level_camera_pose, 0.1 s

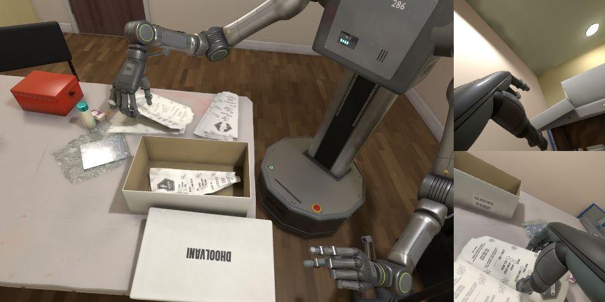R -259 584 711, 9 99 -5, -36 -2 -93, 62, tips 15 5 148, 25 84 150, 5 86 149, -15 86 144, -33 94 130. L 254 629 225, -98 19 7, 20 97 16, 77, tips 18 10 148, 25 -122 149, 7 -48 76, -12 -44 70, -25 -45 64. Camera 1367, 5 74 67, 100 -7 0
R435646428509599495464498407062t500500500i500500500m500500500r500500500l500500500 L564657306402519507520597516077t500500500i500500500m500500500r500500500l500500500

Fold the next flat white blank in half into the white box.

R435646428510599499464503407062r500501500 L564657306402519507520597516076t501500500m500500501r500500499
